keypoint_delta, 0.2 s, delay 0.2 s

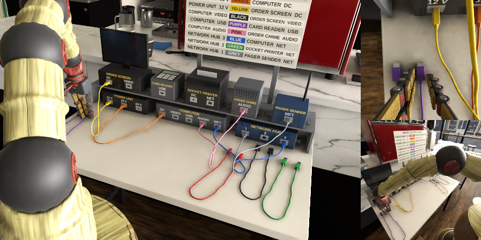R -381 658 1155, 7 98 17, 93 0 -37, 23. Base. Camera 682, 2 51 86, 100 -3 0

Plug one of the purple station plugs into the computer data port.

R500500500521500492479500509
